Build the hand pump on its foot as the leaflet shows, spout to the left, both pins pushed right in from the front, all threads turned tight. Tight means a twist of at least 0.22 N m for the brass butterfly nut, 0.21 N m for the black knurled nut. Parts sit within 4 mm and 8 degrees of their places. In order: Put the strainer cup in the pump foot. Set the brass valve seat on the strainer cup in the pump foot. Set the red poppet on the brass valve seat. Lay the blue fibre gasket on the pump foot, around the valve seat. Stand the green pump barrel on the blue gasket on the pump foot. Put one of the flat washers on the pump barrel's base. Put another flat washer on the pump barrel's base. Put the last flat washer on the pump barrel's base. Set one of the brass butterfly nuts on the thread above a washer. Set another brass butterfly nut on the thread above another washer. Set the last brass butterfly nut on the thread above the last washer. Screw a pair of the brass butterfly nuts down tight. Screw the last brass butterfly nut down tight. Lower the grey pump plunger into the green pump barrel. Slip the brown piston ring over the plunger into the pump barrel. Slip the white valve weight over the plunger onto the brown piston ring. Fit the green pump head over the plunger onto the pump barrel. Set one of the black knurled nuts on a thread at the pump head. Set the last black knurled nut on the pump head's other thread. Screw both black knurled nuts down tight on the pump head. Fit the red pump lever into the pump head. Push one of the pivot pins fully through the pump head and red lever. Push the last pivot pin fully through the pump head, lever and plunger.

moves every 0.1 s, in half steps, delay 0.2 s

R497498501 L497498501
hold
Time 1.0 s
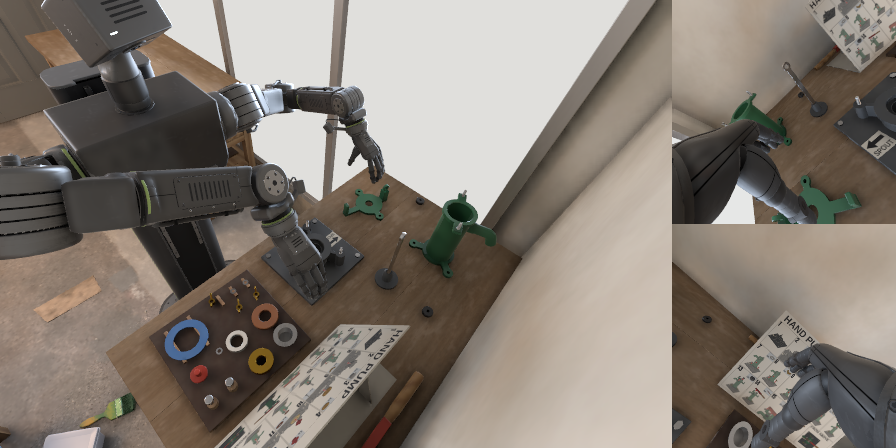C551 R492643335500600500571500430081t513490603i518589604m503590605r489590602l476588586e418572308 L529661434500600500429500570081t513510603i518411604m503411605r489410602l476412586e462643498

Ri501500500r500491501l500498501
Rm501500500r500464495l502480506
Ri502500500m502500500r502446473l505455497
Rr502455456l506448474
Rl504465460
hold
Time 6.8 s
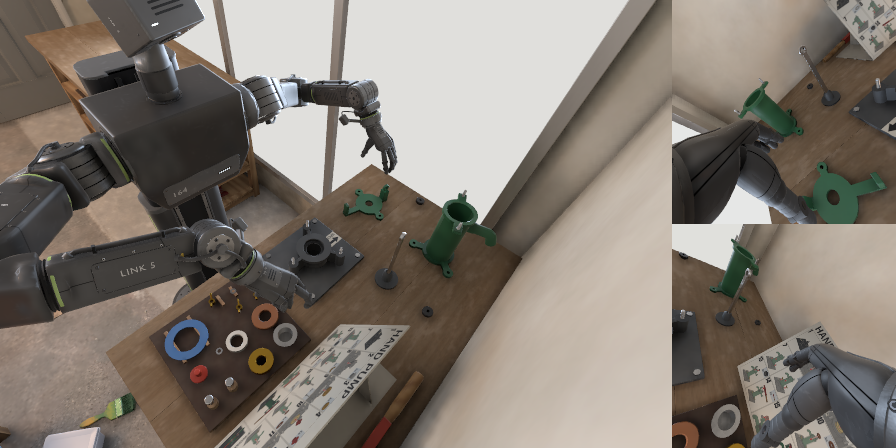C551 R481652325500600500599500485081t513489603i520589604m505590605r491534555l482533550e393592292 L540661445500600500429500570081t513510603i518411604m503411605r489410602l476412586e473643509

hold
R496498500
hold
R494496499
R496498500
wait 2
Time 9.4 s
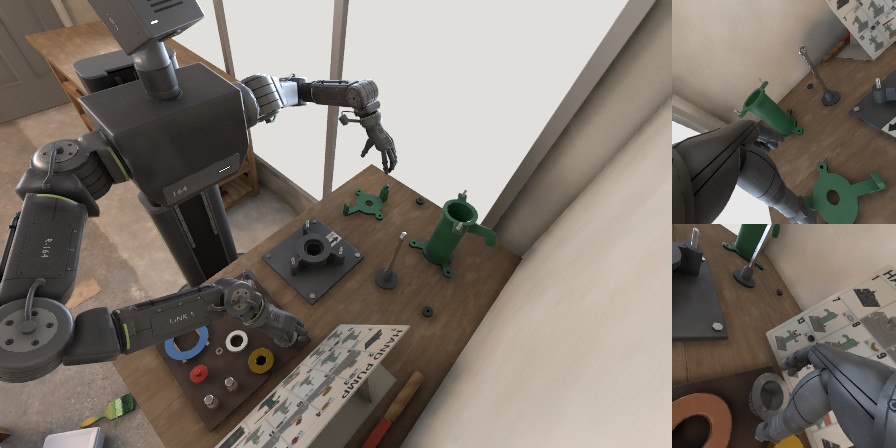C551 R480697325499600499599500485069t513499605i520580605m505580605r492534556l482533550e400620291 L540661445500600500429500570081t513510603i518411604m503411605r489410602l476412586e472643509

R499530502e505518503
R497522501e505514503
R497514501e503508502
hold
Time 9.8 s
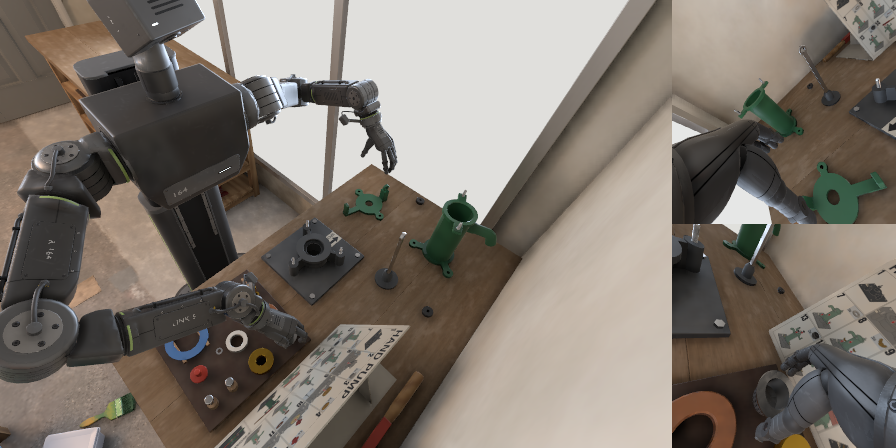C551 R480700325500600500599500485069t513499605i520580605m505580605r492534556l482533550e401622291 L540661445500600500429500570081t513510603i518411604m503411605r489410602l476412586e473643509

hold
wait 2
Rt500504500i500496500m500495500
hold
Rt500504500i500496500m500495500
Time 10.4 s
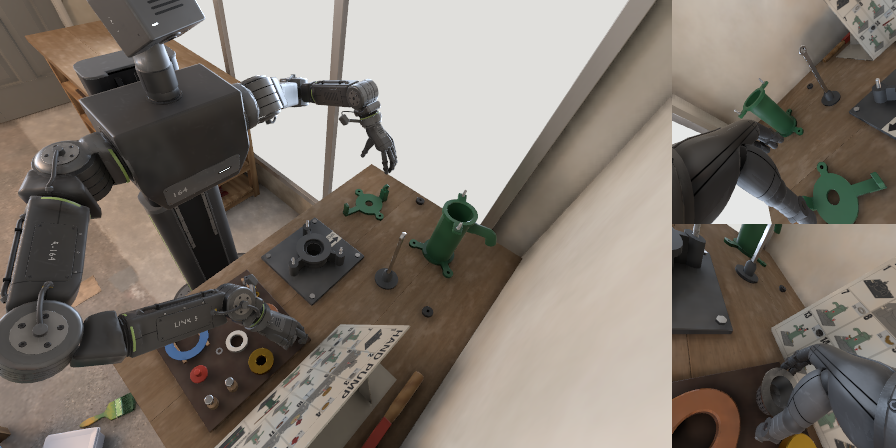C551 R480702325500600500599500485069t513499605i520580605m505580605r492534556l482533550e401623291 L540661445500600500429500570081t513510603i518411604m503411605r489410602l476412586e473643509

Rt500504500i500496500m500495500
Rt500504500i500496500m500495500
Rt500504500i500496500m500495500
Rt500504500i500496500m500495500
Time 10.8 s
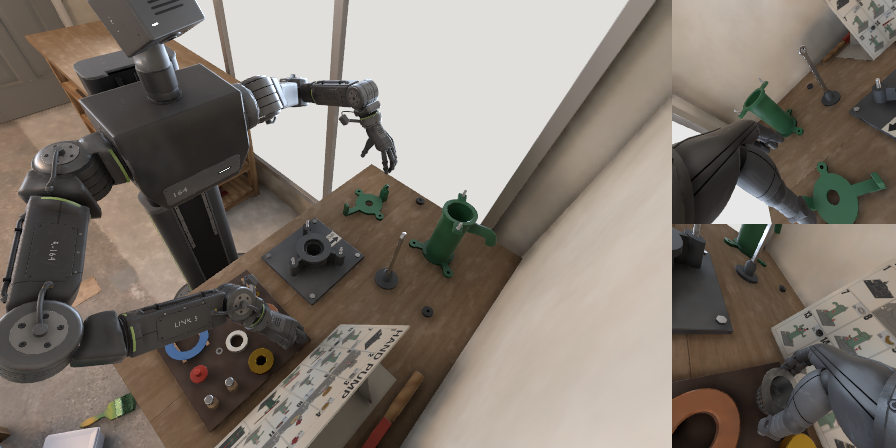C551 R480702325500600500599500485058t513504605i520575605m505574605r492534556l482533550e401623291 L540661445500600500429500570081t513510603i518411604m503411605r489410602l476412586e473643509

Rt500504500i500495500m500495500
Rt500504500m500495500
Rt500499500i500501500m500495500
Ri500501500m500495500
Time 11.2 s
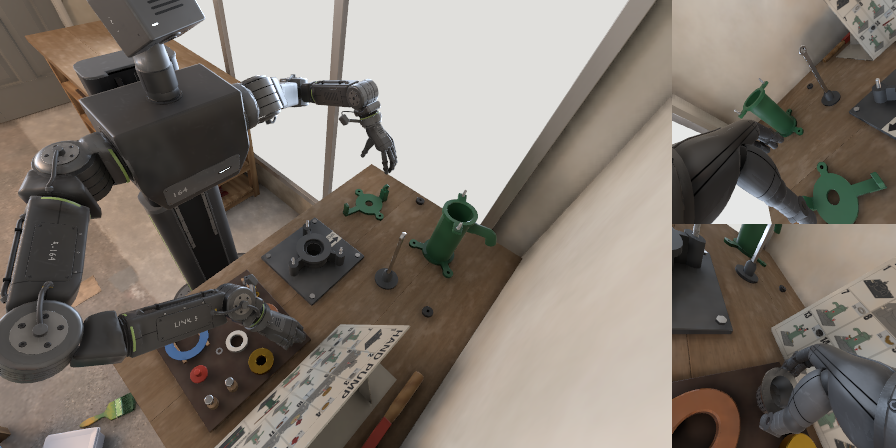C551 R480702325500600500599500485049t513507605i520570605m505568605r492534556l482533550e401623291 L540661445500600500429500570081t513510603i518411604m503411605r489410602l476412586e473643509

Rm500495500
Rt500504500i500498500m500499500
Rt500510500i500496500m500499499r500500498l500500498
Rt500515499i500494500m500497499
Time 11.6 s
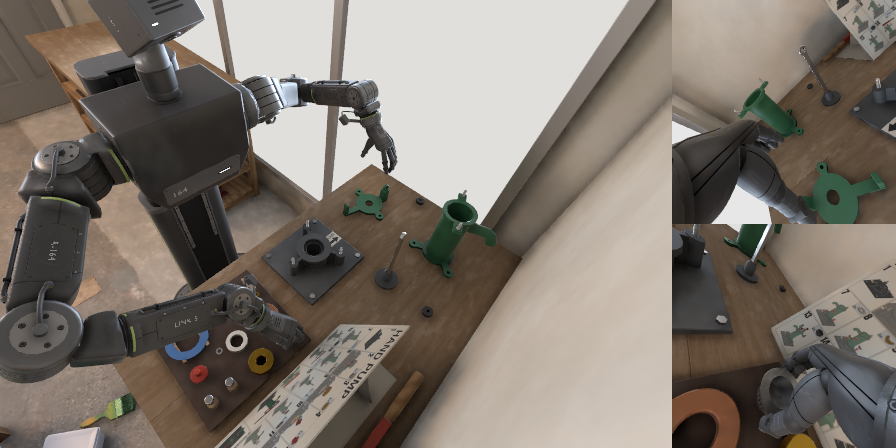C551 R480702325500600500599500485049t513506605i520571605m505563606r492534556l482533550e401623291 L540661445500600500429500570081t513510603i518411604m503411605r489410602l476412586e473643509

Rt500512499m500495498r500500497l501500498
Rt500512498i499492499m500492498l501500498
Rt501509499i499490499m500492498r500500498
Rr500500498l500500498
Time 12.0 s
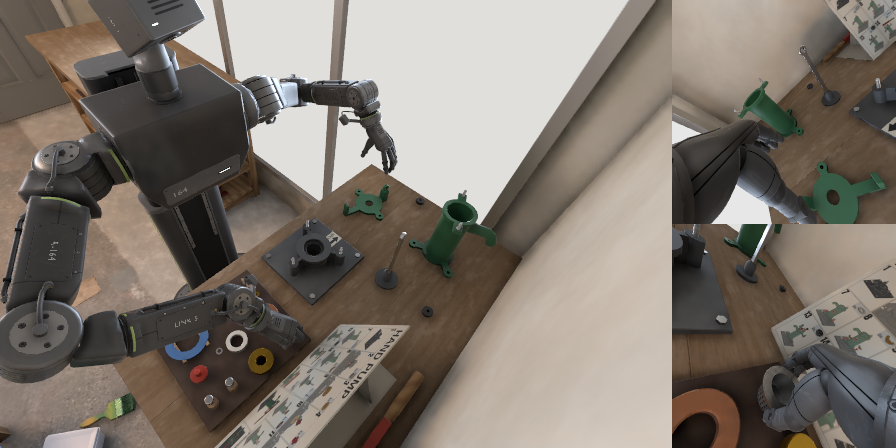C551 R480702325500600500599500485040t513513604i520569606m505563605r492533553l482533548e401623291 L540661445500600500429500570081t513510603i518411604m503411605r489410602l476412586e473643509

Rr500500498l500500498
Rt501510499i499494499m500494499r500500498
hold
R497494501r500500498l500501498
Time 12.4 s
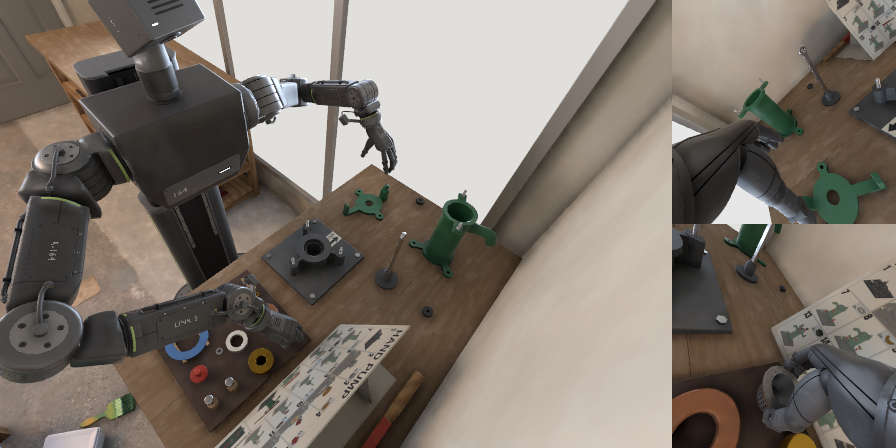C551 R480702325500600500599500485038t513513604i520566605m505561605r492533551l482533546e401623291 L540661445500600500429500570081t513510603i518411604m503411605r489410602l476412586e473643509

R498478503
R500458512500496500500
R508448539500484500500t500510499i500494500r500501499l500501499
R515448571500472500500
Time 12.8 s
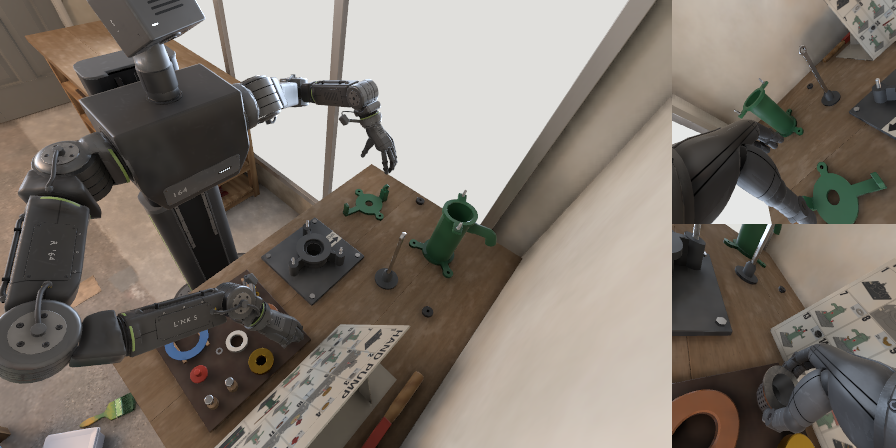C551 R480701325500600500599500485038t513513604i519566605m505561605r492533549l482534544e401623291 L540661445500600500429500570081t513510603i518411604m503411605r489410602l476412586e473643509

R520452597500462500500e556468516
R522456610500458500500e567464520 Le500502500
R523460617500454500500r500501499l500500499e575464527
R522464619501454498500e580468537
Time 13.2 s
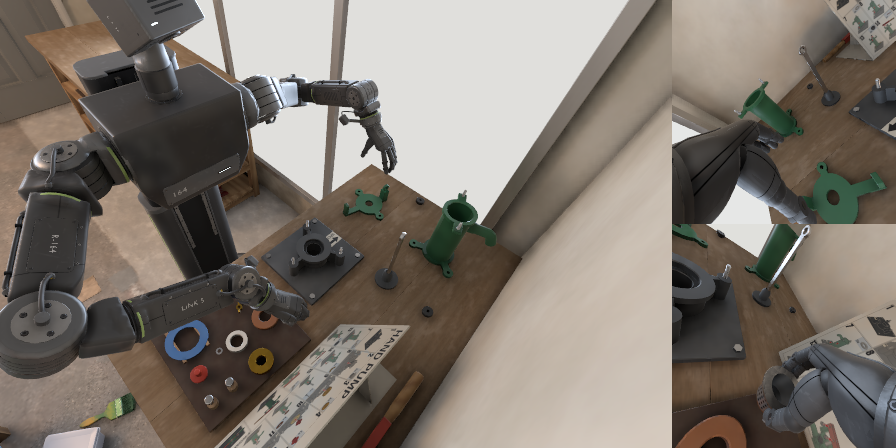C551 R483692337500600500600500501038t513513604i520566605m505561605r492534548l482535544e406618292 L540661445500600500429500570081t513510603i518411604m503411605r489410602l476412586e473643509

R523468620501454498500
R523474620501454498500
R524482622500454500500r499501499
R526490623500454500500
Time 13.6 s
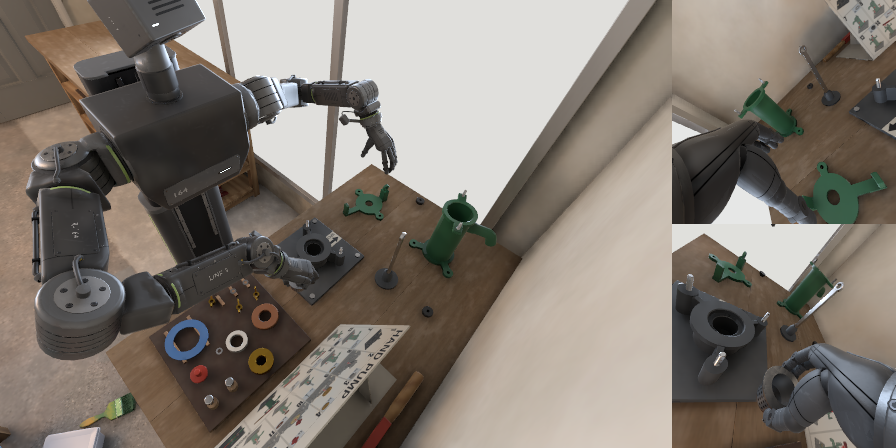C551 R488686356500600500596500527038t513513604i520566605m505561605r492535547l482535543e418612297 L540661445500600500429500570081t513510603i518411604m503411605r489410602l476412586e473643509

R525494625500454500500e587486573
R523500620501456498500e581486576
R519516596501466498500
R512532567501476498500
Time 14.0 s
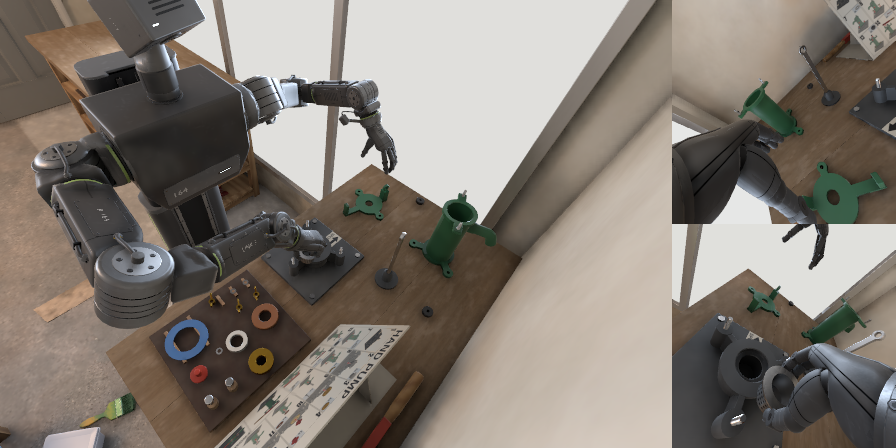C551 R493685377500600499585501552038t513513604i520566605m505561605r491536547l481535543e433609307 L540661445500600500429500570081t513510603i518411604m503411605r489410602l476412586e473643509

R505532535
R499520513501494498500
R498506503
hold
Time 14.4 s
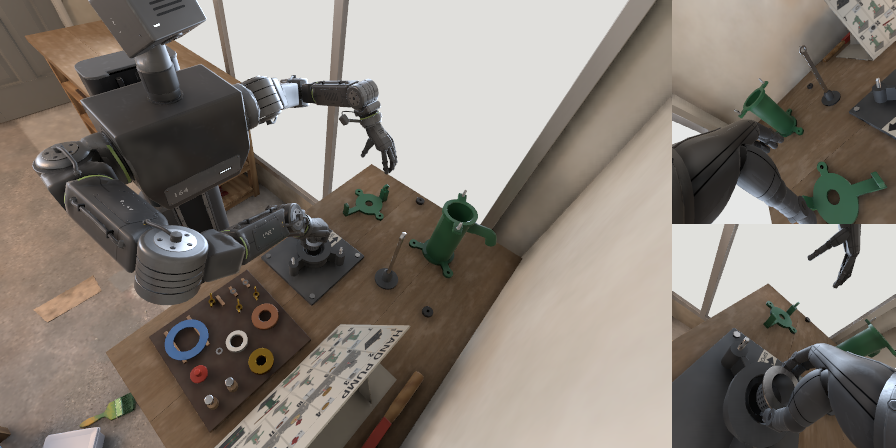C551 R495689388500600499578500563038t513513604i520566605m505561605r491536547l481535543e442610316 L540661445500600500429500570081t513510603i518411604m503411605r489410602l476412586e473644509

hold
R501502503
R504504505e506510506
R504504505e504512505
R502502501e502512504
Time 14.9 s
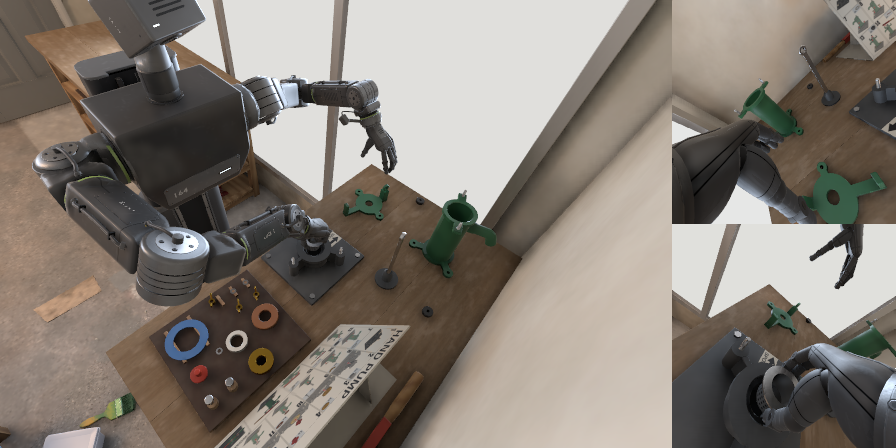C551 R495690389501600500577500564038t513513604i520566605m505561605r491536547l481535543e442611317 L540661445500600500429500570081t513510603i518411604m503411605r489410602l476412586e473644509

R500508500e500516500
R498512499500500500500e498524499
R498518499e498526499
R498518499e497526498
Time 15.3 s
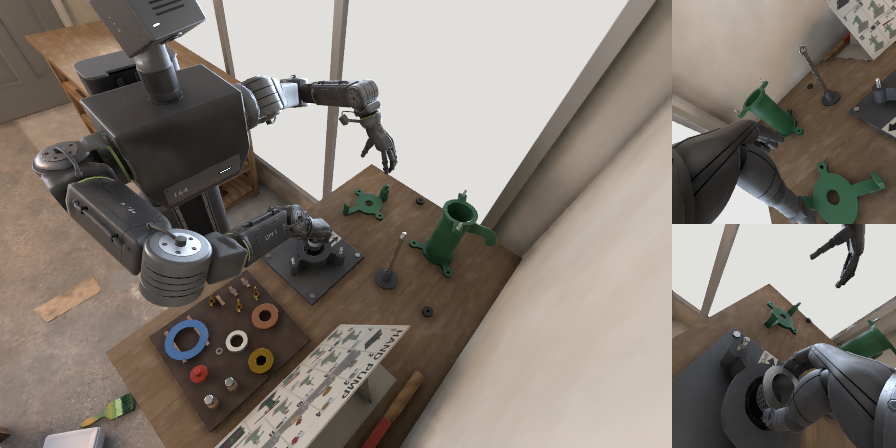C551 R496691389501600500577500564038t513513604i520566605m505561605r491536547l481535543e443613317 L540661445500600500429500570081t513510603i518411604m503411605r489410602l476412586e473644509

R496514500e501518503
hold
hold
hold
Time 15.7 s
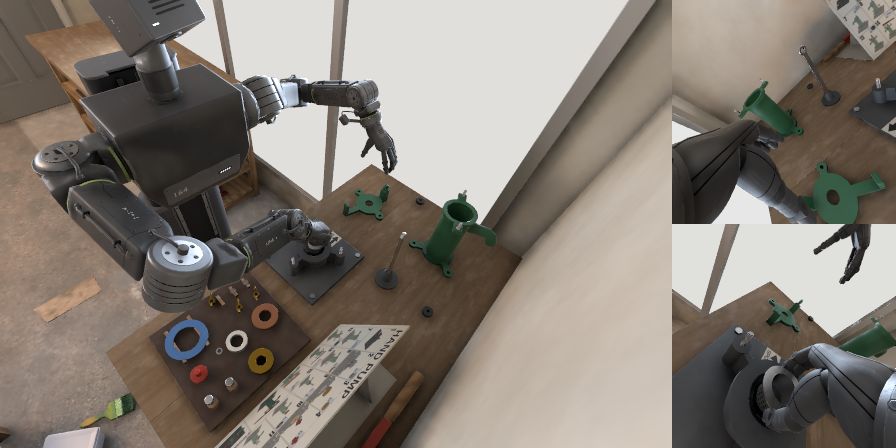C551 R496694389500600500577500564038t513513604i520566605m505561605r491536547l481535543e442618317 L540661445500600500429500570081t513510603i518411604m503411605r489410602l476412586e473643509

hold
Rt500505500i499497500m500497500
Rt500501500i500500501m500499500
Rt500499500i500501500m500501500
Rt500499500i500501500m500502500
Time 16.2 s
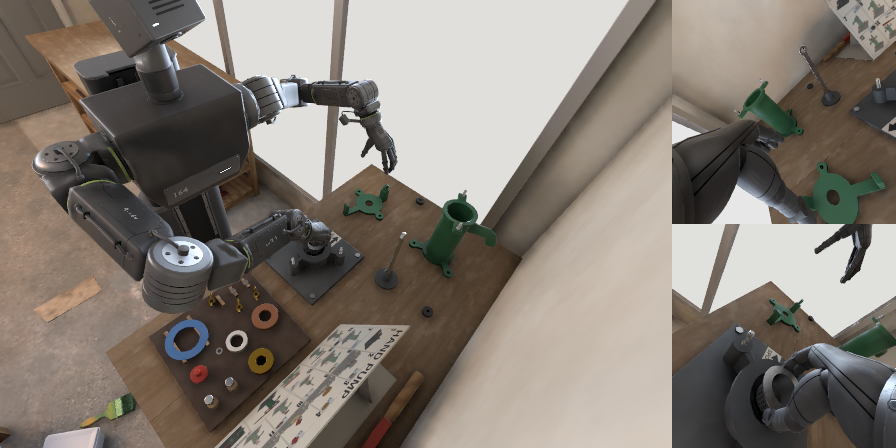C551 R496694389500600500577500564039t513512604i520567605m505561605r491536547l481535543e442618317 L540661445500600500429500570081t513510603i518411604m503411605r489410602l476412586e473643509

Rt500498500i500502500m500502500
Rt500498500i500502500m500503500
Rt500491500i500509500m500512500r500499503l500499503
Rt500489500i500513499m500514500
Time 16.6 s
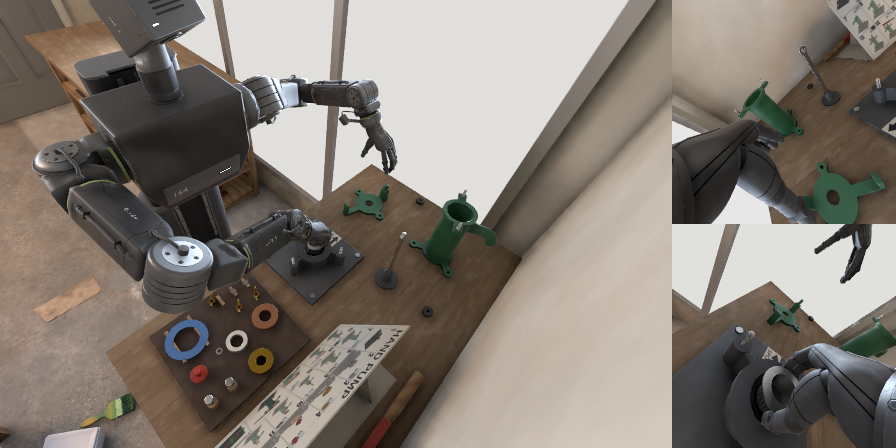C551 R496694389500600500577500564043t513510604i520569606m505563605r491536547l481535543e442618317 L540661445500600500429500570081t513510603i518411604m503411605r489410602l476412586e473643509

Rt500491500i500512499r500498506l501499505
Rt500496500i500503500m500508500r500500504l501499503
Rt500501500i500497500m500505499r500500502
Rr500500502l500500501
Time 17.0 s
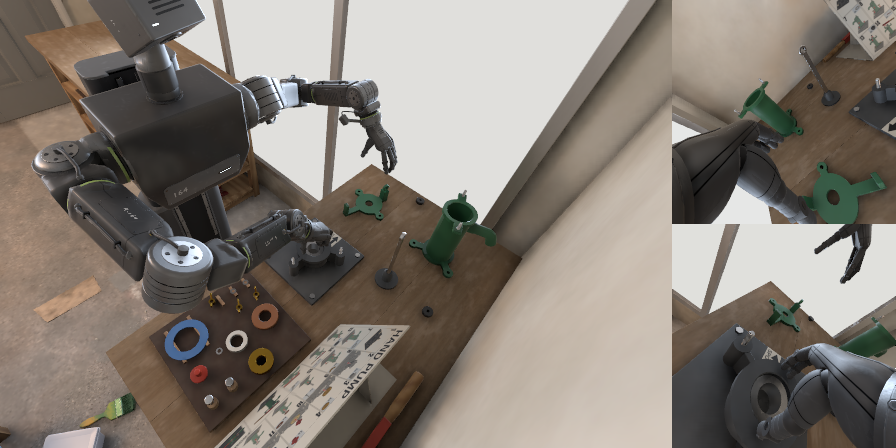C551 R496694389500600500577500564065t513500604i520580605m505575605r491534550l481534546e442618317 L540661445500600500429500570081t513510603i518411604m503411605r489410602l476412586e473643509

Rm500501500l500500501
Rm500499500
Rm500498500r500500502l500500501
Rm500498500l501500501
hold
Rl501500501
R498496499
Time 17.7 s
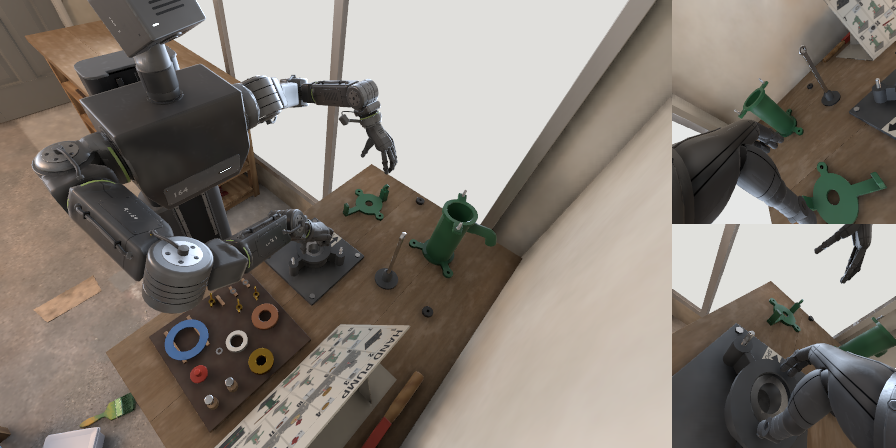C551 R496694389500600500577500564064t513501604i520577605m505578605r491534554l482533549e442618317 L540661445500600500429500570081t513510603i518411604m503411605r489410602l476412586e473643509

R497478501
R497456498500504500500
R494438487500514500500
R486432469500526500500
R475450435500534500500
